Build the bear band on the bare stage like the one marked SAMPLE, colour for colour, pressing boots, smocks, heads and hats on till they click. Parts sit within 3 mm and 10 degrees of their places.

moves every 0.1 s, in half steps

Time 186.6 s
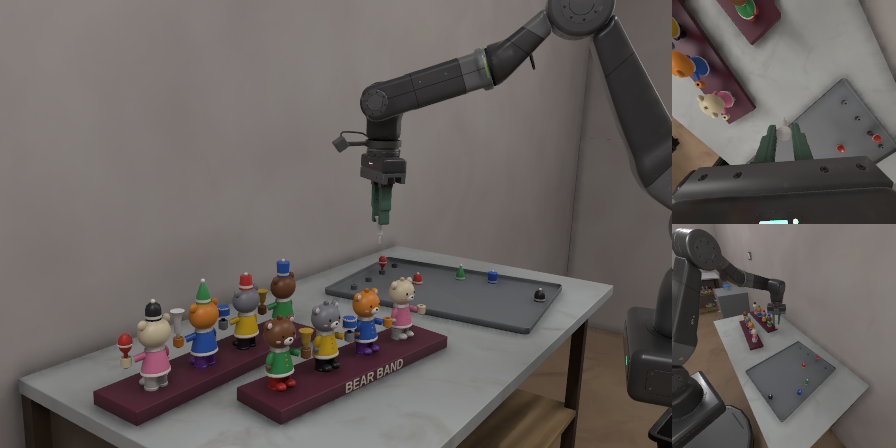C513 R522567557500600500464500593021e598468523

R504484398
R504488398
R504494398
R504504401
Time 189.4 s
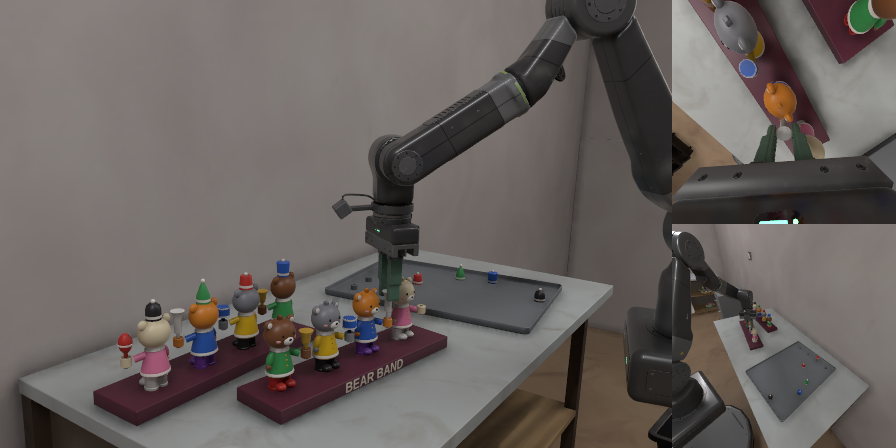C513 R524590509500600500464500593021e593470501

hold
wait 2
R503498501500500500511
hold
hold
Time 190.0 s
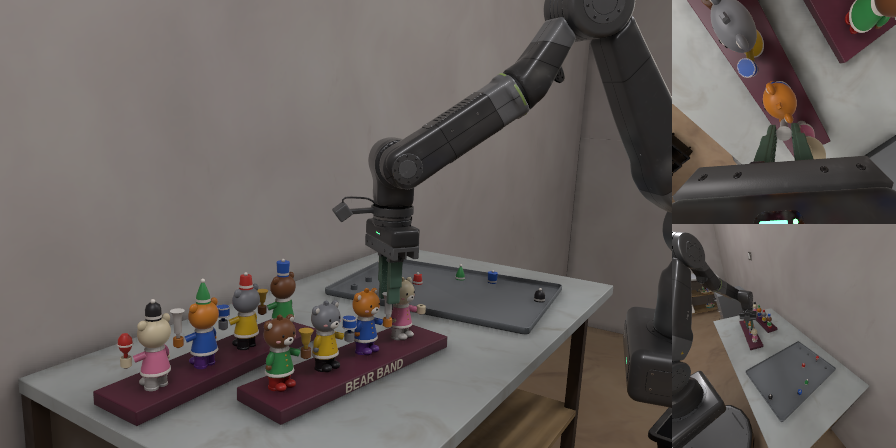C513 R524590509500600500464500593021e593471501

hold
hold
hold
hold
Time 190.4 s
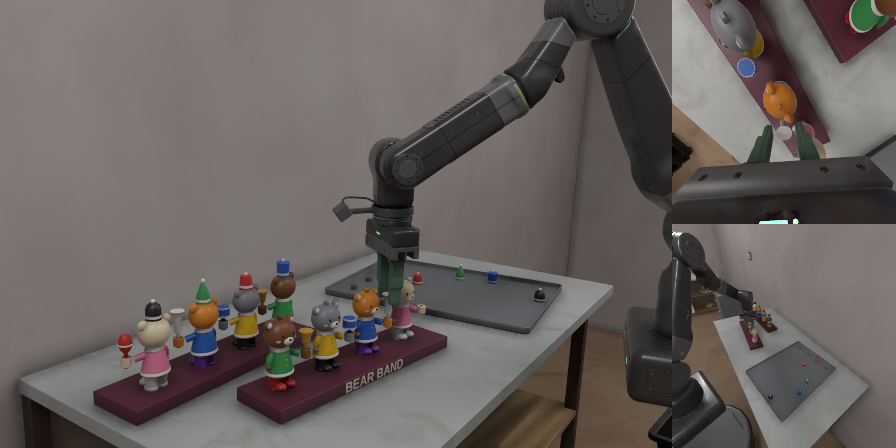C513 R524590509500600500464500593032e593471501

hold
hold
R501480502
R502460508
